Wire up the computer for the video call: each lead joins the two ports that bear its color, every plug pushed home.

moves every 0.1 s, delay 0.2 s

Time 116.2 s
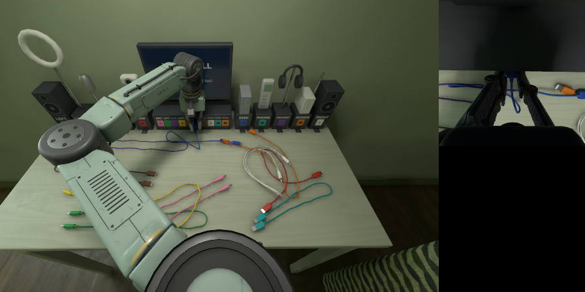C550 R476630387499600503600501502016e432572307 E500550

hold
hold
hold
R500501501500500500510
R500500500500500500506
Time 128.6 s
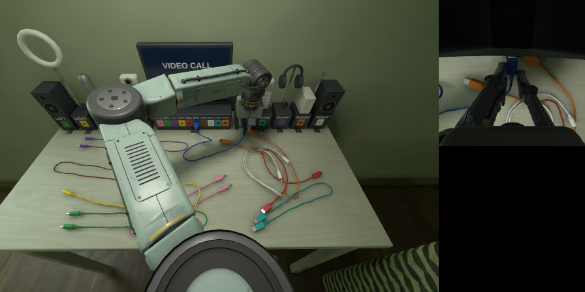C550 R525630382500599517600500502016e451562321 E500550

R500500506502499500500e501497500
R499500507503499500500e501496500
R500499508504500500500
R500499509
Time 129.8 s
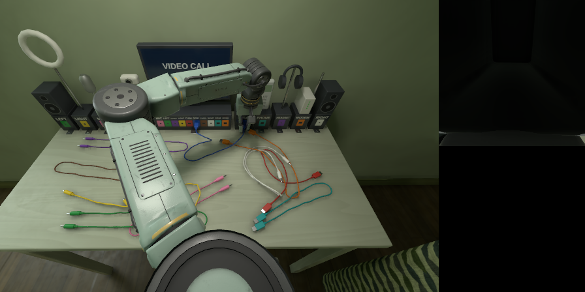C550 R525630386499598518600501503016e453562323 E500550

hold
hold
R500500500
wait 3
R500500500500500500510
R500501500500500500506
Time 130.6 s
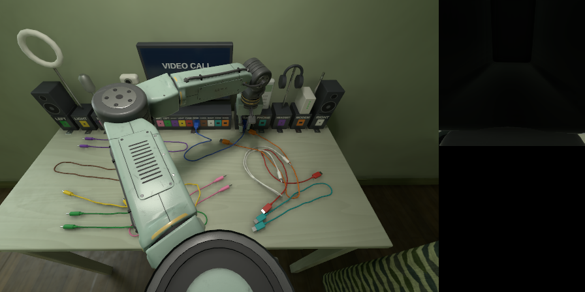C550 R525630386499598518600501502016e452562322 E500550

hold
R500495498
R501487493500500500516
R504480480499499500500
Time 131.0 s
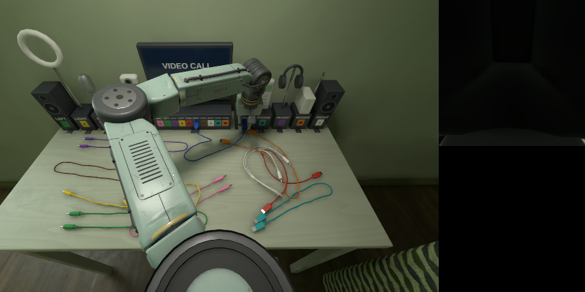C550 R525630386499598518600501502022e452562323 E500550

R510479467498499499500e495485493
R524488459495498499500e505488500
R537498458493496500500e518495510
R545505459492495500500e527500516
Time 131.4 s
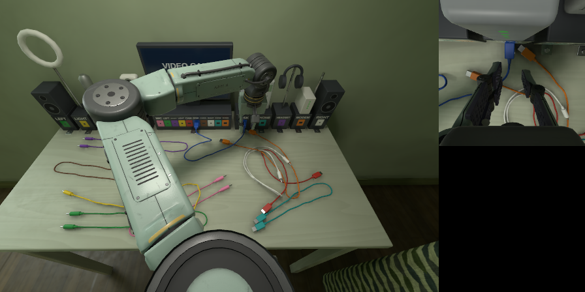C550 R527623378499599517600500503036e451558320 E500550

R548505460491496500500e531502518
R544505464492496499500e531503516
R541505467494497499500e529503514
R528504477496498499500e521503509
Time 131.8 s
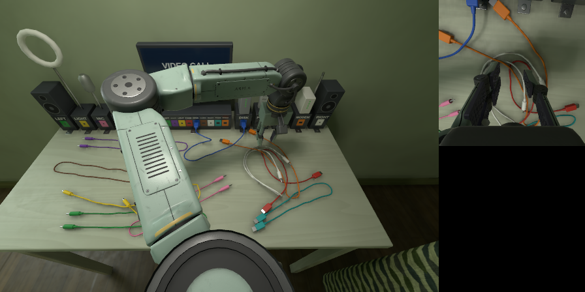C550 R544623361499600507600501509038e460557326 E500550

R518502485
R508501494
hold
hold
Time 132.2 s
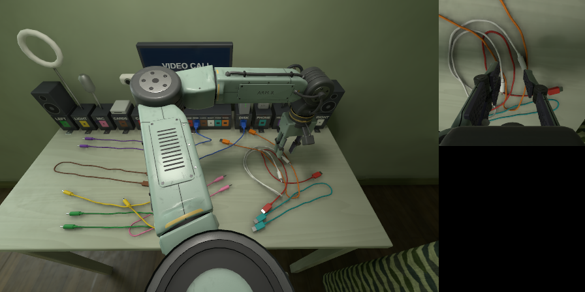C550 R557625350499600500599501513038e470558330 E500550

hold
hold
R501505496500500500474
R501512492
R502521488
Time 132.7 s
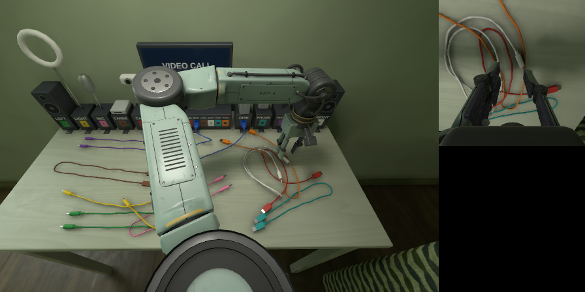C550 R558625349500600500599500513038e470558330 E500550

R502526487
R502525490e504510503
R501520495499500500500e502507502
R500513499
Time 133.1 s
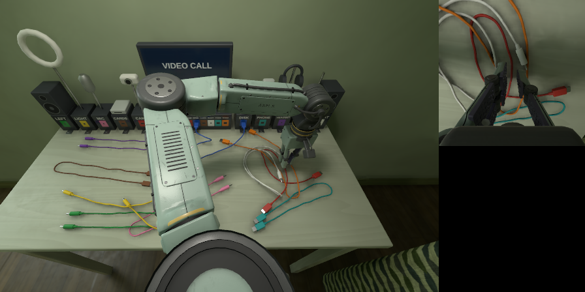C550 R559634344500600500599500513012e470562331 E500550

R500508500500500500488
R500504500
hold
hold
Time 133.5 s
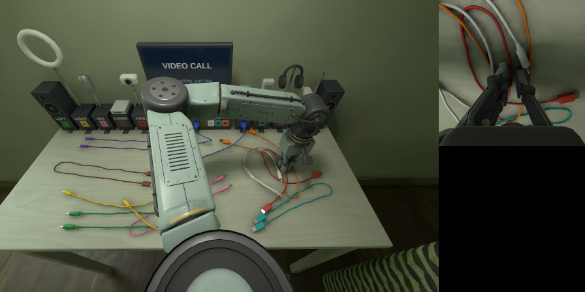C550 R559639344500600500599501513008e471564332 E500550

hold
hold
hold
hold
